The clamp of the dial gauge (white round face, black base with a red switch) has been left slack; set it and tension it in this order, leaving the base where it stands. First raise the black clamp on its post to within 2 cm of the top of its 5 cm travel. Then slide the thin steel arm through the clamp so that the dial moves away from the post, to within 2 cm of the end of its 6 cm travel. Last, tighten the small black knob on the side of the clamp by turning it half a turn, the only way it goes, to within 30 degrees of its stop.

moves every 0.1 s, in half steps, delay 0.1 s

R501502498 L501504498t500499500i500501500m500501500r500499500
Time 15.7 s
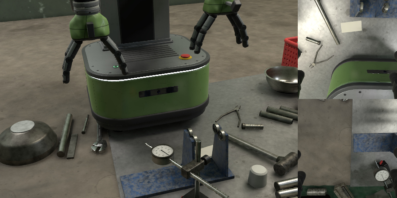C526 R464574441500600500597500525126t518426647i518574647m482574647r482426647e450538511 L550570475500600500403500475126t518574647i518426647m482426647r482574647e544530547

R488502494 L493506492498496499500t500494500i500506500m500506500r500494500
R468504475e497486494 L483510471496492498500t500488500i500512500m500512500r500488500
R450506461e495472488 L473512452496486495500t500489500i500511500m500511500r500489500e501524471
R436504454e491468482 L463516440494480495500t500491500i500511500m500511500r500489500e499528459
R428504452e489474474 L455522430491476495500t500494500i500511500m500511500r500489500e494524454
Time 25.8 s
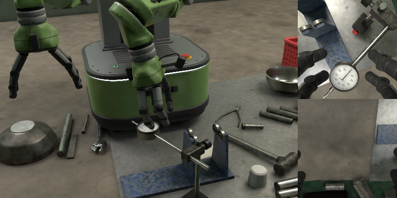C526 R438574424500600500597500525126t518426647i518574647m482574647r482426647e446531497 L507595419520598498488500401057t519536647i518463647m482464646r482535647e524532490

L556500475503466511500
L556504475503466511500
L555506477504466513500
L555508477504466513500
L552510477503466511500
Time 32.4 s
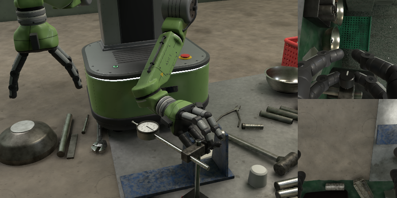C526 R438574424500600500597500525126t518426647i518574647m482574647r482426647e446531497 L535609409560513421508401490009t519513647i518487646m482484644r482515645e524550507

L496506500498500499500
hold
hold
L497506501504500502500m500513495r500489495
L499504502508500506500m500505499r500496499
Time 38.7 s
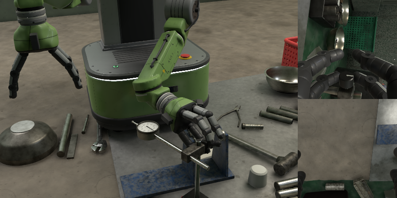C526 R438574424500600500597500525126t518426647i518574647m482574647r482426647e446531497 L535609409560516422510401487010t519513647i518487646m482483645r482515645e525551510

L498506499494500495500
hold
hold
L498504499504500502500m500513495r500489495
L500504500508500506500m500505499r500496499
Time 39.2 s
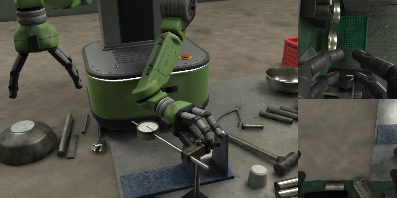C526 R438574424500600500597500525126t518426647i518574647m482574647r482426647e446531497 L535608409560515421509401488010t519513647i518487646m482483645r482515645e524550508

L501502503516498513500t500501500i500499500m500499500r500501500
L500498509523498521500t500502500i500498500m500499500r500501500
L497494519528500524500t500503500i500497500m500499499r500502500
L495488527530500525500t500503500i500497500m500500499r500503500
L492478534529500526500t500507500i500493500m500496500r500506500
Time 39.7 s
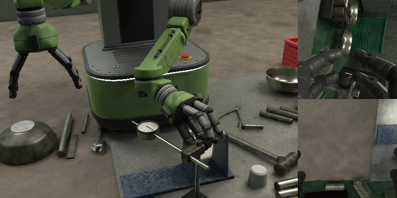C526 R438574424500600500597500525126t518426647i518574647m482574647r482426647e446531497 L533607413556540427525408469016t519516647i518485646m482480645r482517645e532556522

L490470537529500526500t500512500i500488500m500488501r500513501
L493462539532500525500t500516500i500484500m500483501r500517501
L496460534531500523500t500514500i500485500m500484501r500516501
L499464524526498520500m500491500r500509500
L503472515520498517500m500498500r500503500
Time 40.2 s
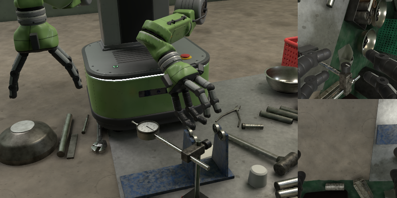C526 R438574424500600500597500525126t518426647i518574647m482574647r482426647e446531497 L531596423543568441543427447053t519535647i518466647m482462646r482536646e536556528

L503486508513498509500m500502500
hold
hold
hold
hold
hold
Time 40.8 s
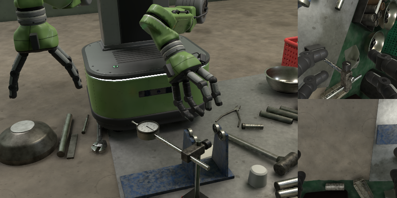C526 R438574424500600500597500525126t518426647i518574647m482574647r482426647e446531497 L531594424541573445546432443055t519536647i518465646m482464647r482537646e536556527

L502506501
hold
hold
hold
hold
hold
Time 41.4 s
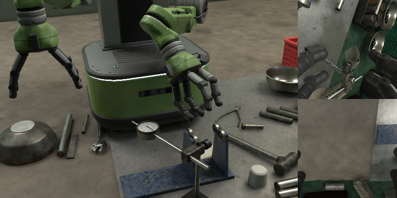C526 R438574424500600500597500525126t518426647i518574647m482574647r482426647e446531497 L531595424541573445546432443055t519536647i518465646m482464647r482537646e537556528

hold
hold
hold
hold
hold
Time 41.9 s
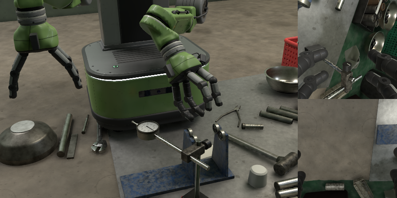C526 R438574424500600500597500525126t518426647i518574647m482574647r482426647e446531497 L531595424541573445546432443055t519536647i518465646m482464647r482537646e537556528

done
